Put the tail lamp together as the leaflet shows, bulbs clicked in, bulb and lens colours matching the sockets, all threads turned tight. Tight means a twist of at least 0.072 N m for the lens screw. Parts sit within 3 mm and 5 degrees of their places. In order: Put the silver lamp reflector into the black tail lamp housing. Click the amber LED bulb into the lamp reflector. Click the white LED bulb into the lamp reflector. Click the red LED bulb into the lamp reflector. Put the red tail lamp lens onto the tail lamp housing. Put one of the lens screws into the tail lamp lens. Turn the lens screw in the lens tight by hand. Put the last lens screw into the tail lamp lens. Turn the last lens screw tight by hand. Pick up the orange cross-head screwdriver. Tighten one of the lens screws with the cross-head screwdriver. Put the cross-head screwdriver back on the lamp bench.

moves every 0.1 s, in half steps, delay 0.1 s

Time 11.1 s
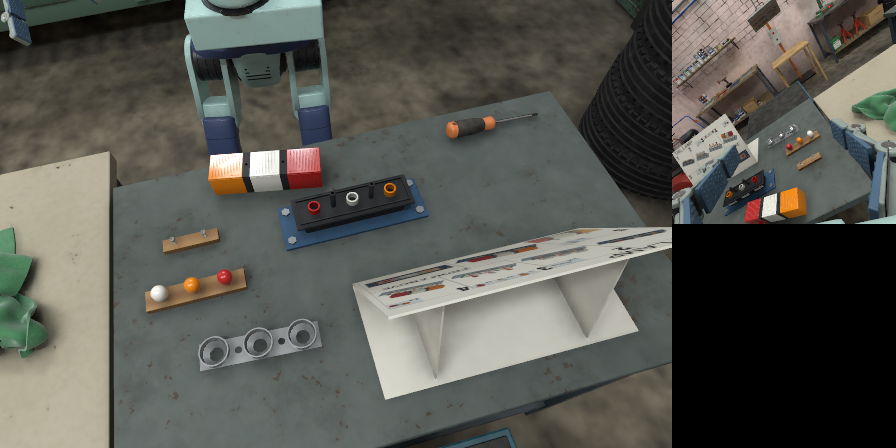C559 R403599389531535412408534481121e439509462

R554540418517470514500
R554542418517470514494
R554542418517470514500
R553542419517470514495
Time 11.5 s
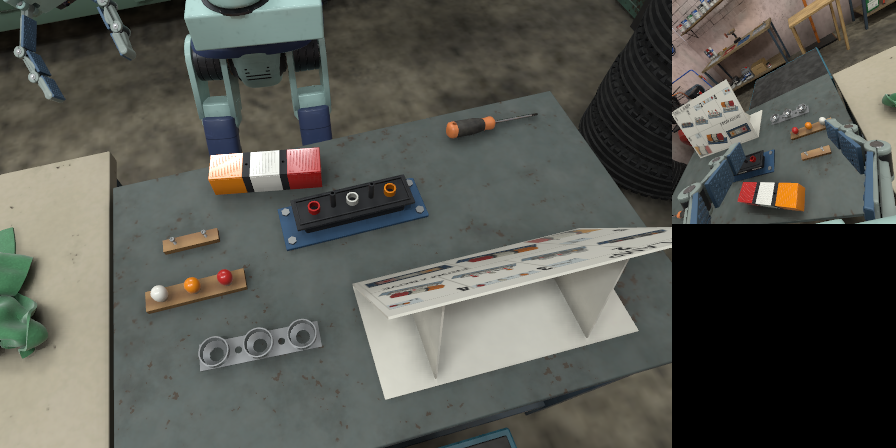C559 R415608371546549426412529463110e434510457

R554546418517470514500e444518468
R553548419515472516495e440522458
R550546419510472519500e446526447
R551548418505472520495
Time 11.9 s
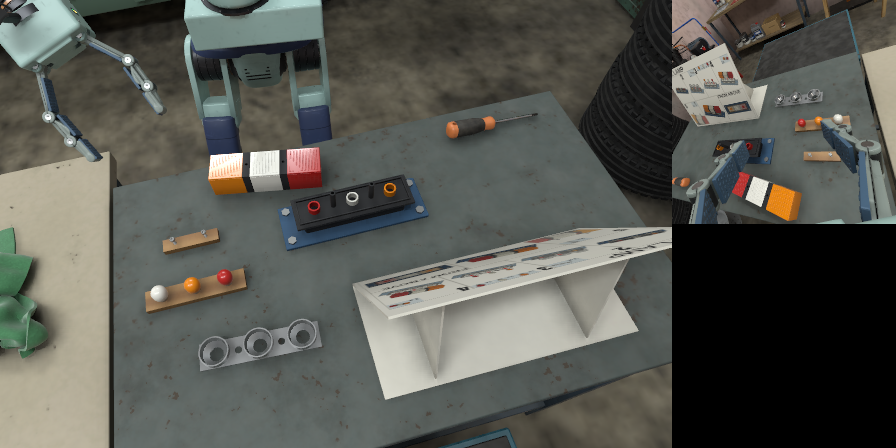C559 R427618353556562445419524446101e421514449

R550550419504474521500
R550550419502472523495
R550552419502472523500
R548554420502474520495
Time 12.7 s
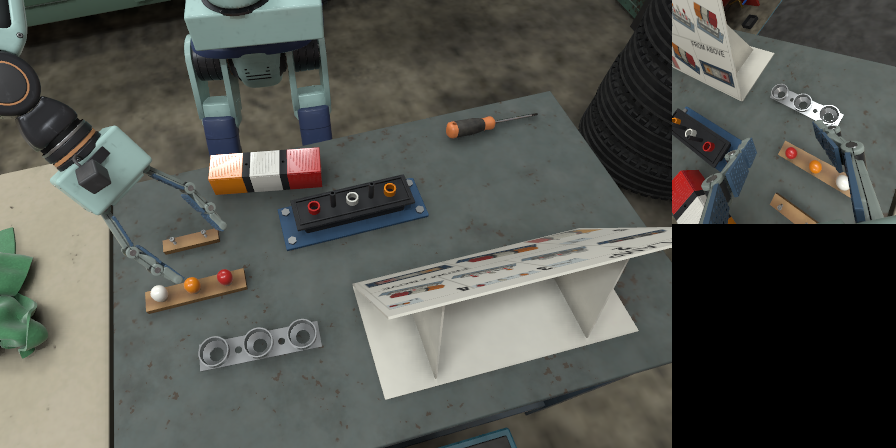C559 R450640318552581474446507416082e415532411

R547554422501474521500
R545552426501476521500
R539550437501478518500
R525546457501484513500
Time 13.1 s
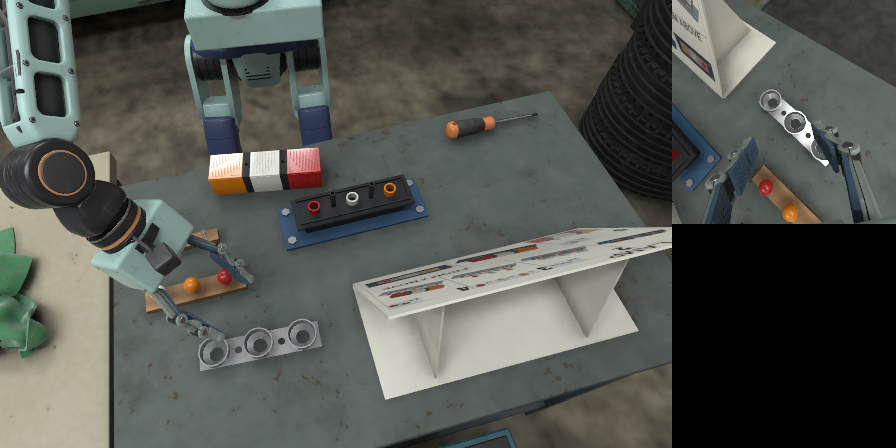C559 R461652301544589485464502407077e426547392

R510542476498492507500
R504538487497498503497
R499526496
R499510499
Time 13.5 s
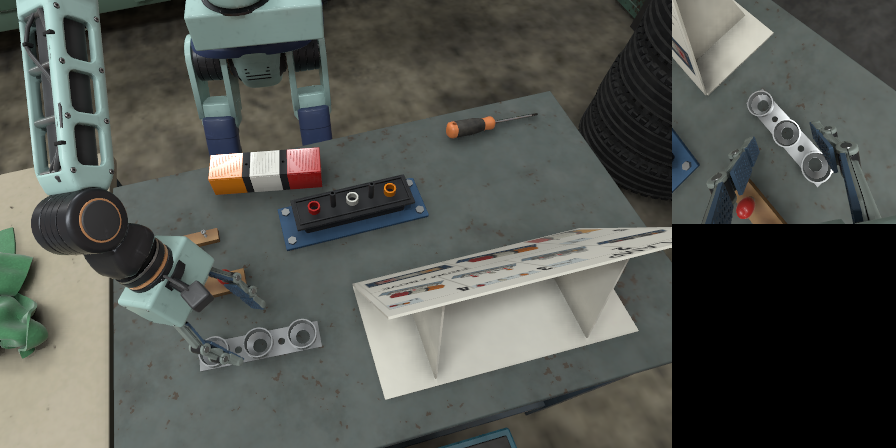C559 R464661296540591488470501405074e431558384

hold
hold
hold
hold
R506514497
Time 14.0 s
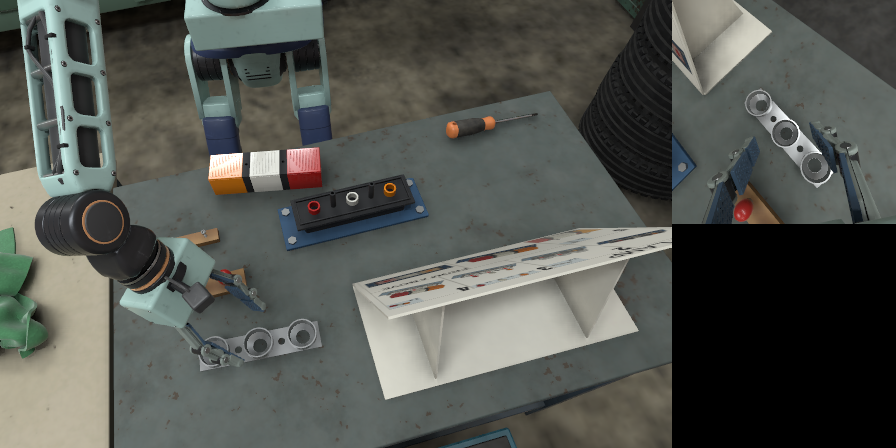C559 R463661296540591487469500405074e431558383

R513526496500500500497
R513530496e497520491
R509524497500500500494
R503524500
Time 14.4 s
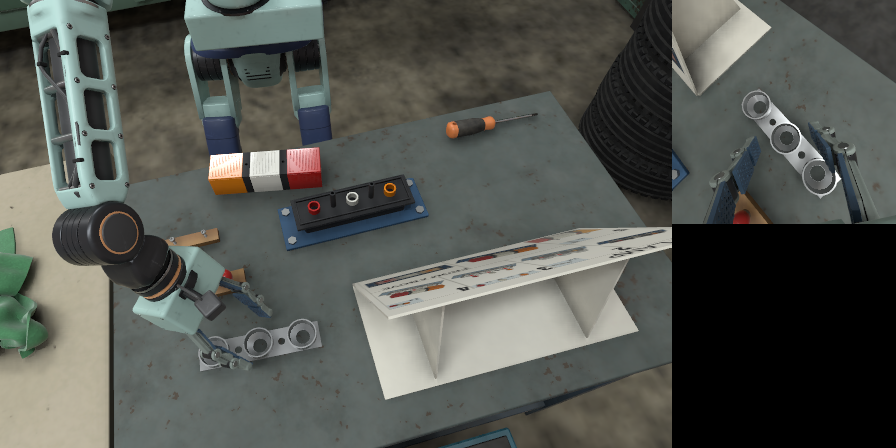C559 R466666296540591487469500405069e432561382

R501524499500500500497
R500522500
R500520500
R500512500
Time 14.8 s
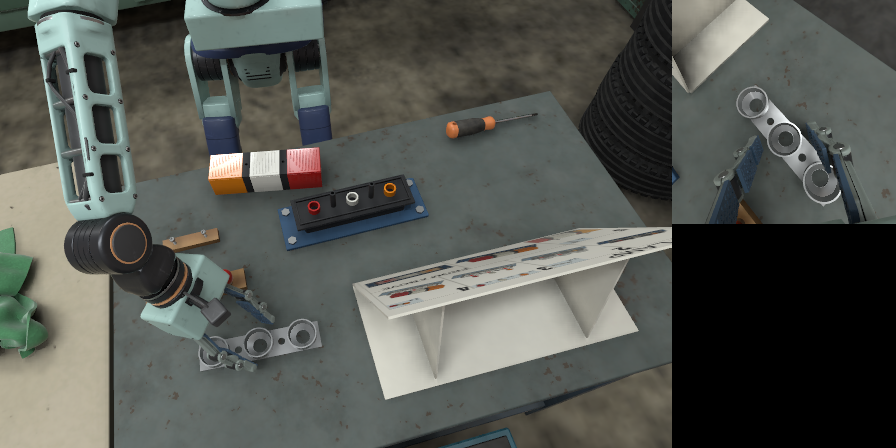C559 R466671296540591488470500405064e431564381

hold
hold
R500500500500500500460
R500500500500500500460
R500500500500500500460
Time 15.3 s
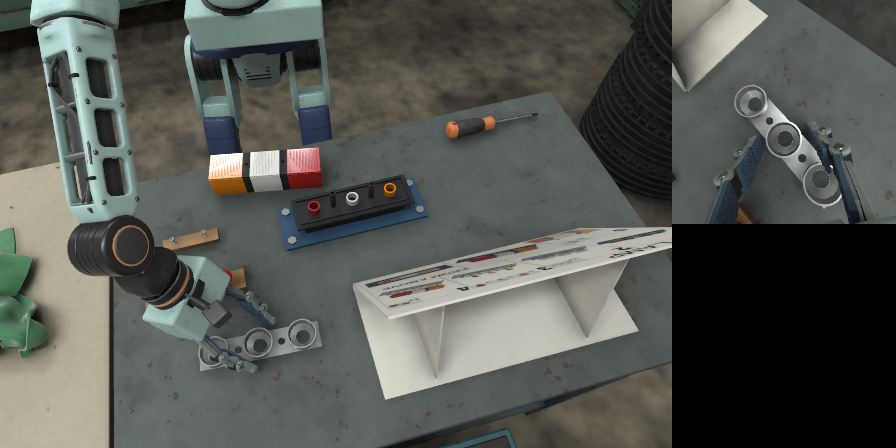C559 R466672295540591487469500405063e431565380

R500500500500500500460
R500500500500500500490
R500500500500500500490
R500500500500500500490
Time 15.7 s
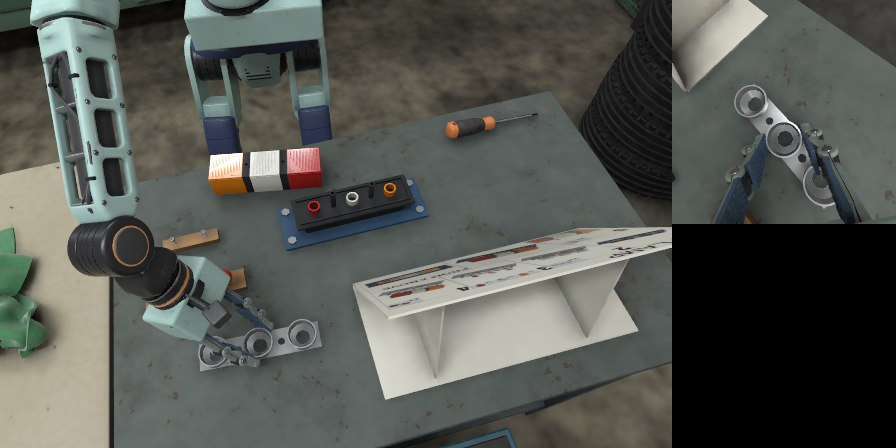C559 R466672295540591487469500405046e431565380

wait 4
R500478500
R501456504
R507436516
R514430531
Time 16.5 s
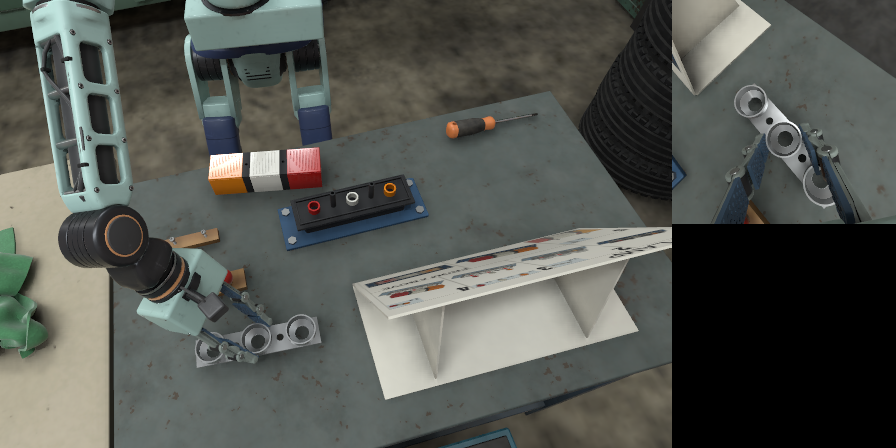C559 R466666296540591487469500405046e432562382

R522436554500498500500
R528452576501496499500
R534464584
R541468586503496500500
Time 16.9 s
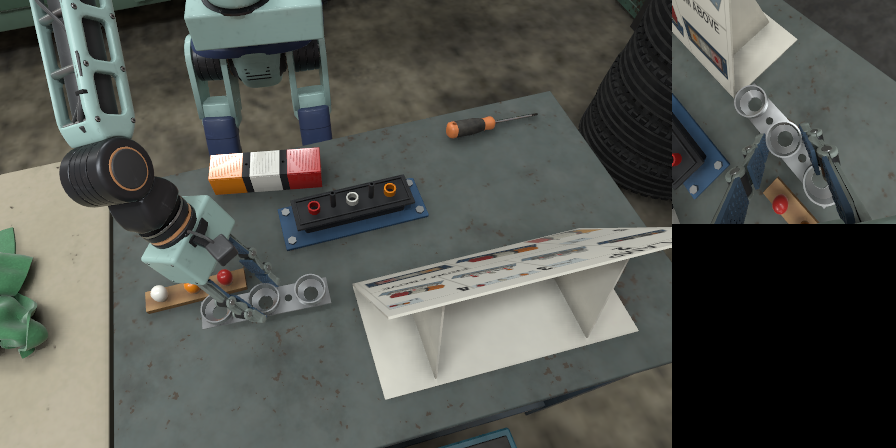C559 R471654310541590487471500404046e432546391

R549472583
R555474577503496500500e513452546
R562476571501496499500
R567478566
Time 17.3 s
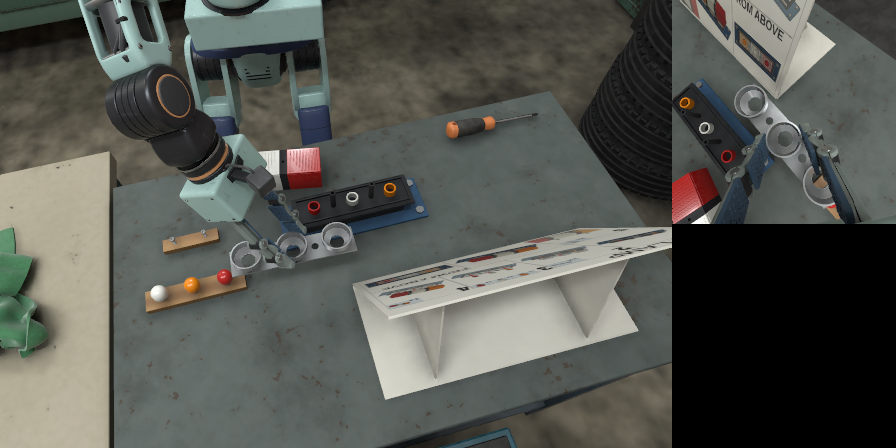C559 R482647328540591488473500404046e435532402

R574480559501496499500
R578482555
R571488548501498501500
R559494538501498501500
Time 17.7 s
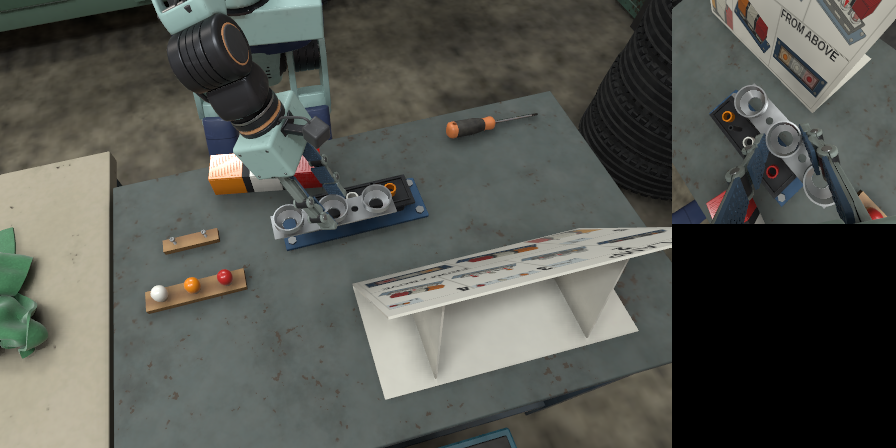C559 R498643341541591489475500403046e442525410

R538506525
R517518512
R506516503
hold
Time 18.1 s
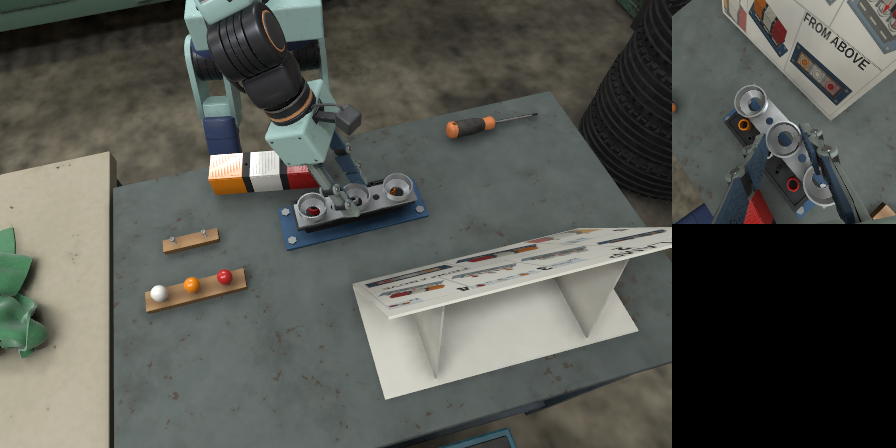C559 R506645346541591490475501403046e447524411

hold
hold
R497504517
R496508534
R495510544
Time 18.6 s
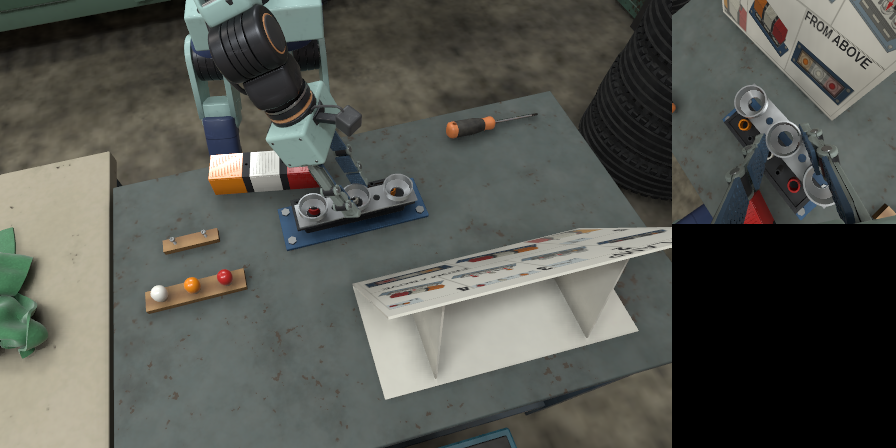C559 R505646347541591490476501403046e446524411

R496510542
R498510535
R498510524
R498514513
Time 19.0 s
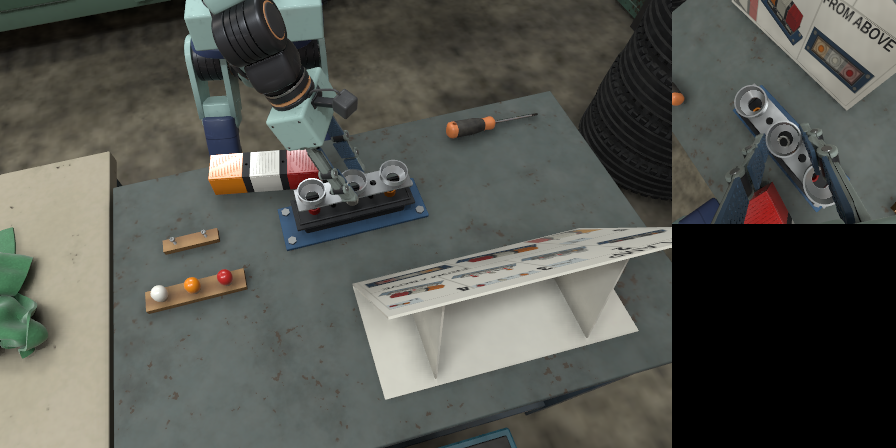C559 R505648356541591490475500403046e446521415

R500516503
R500516500
R500514500
hold
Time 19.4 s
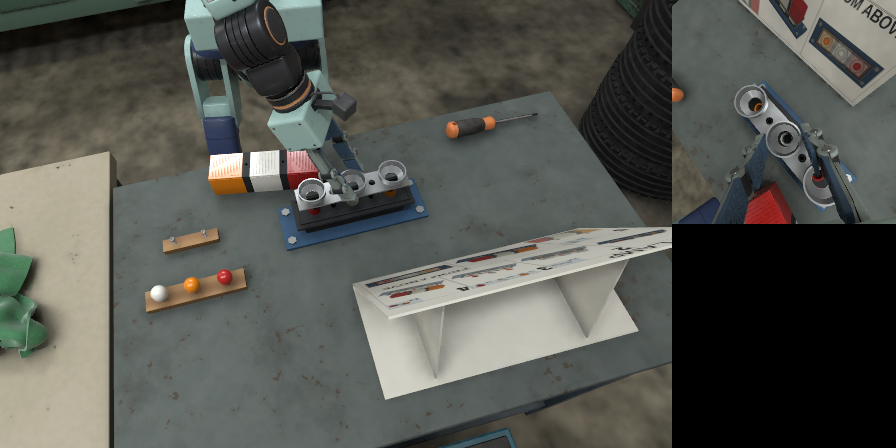C559 R504651357541591490475501403046e445522414

hold
R500500500
hold
R500502500
R500512500
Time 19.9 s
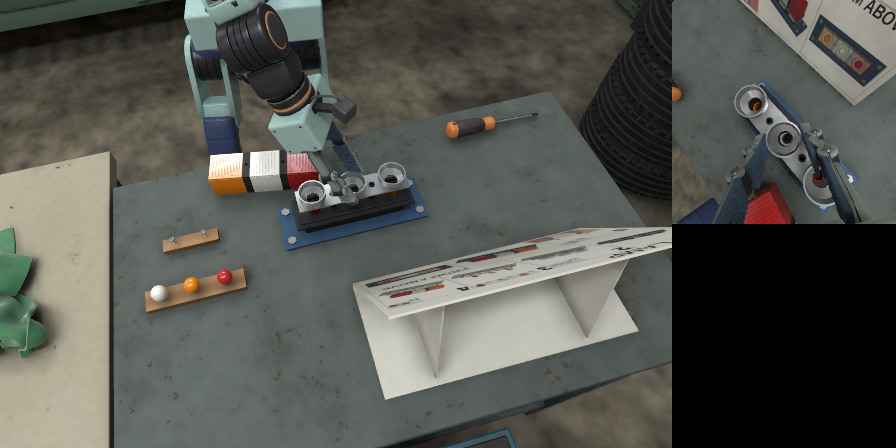C559 R504653357541591490475501403046e445523413

R500522500
R500524500499500501500
R500522500
R500518500
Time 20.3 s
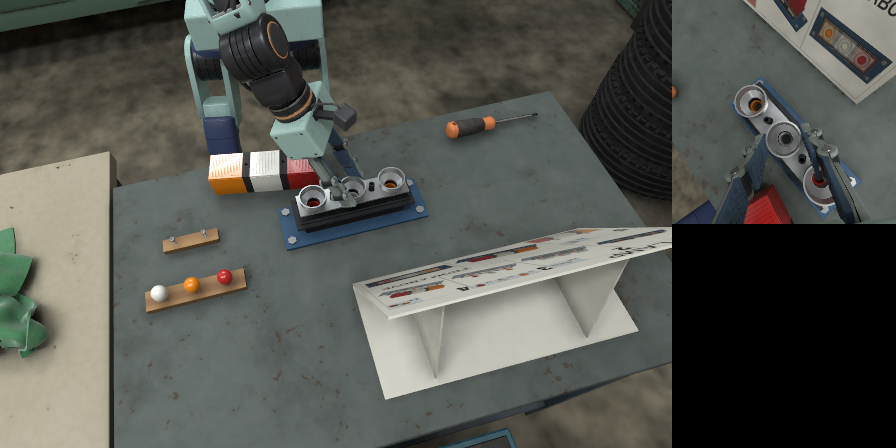C559 R504657357540591490476500403046e445525410

R500516500
R500516500
R500516500
hold
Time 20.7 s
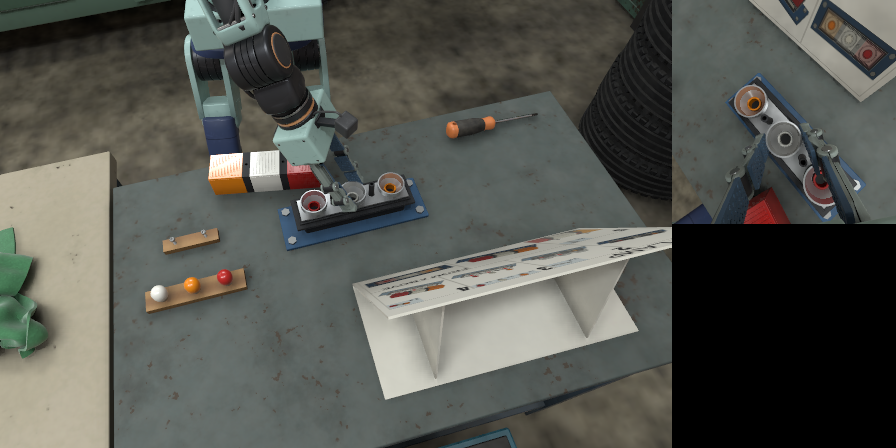C559 R505660357540591490476500403046e445527407

hold
R500502500500500500512
hold
hold
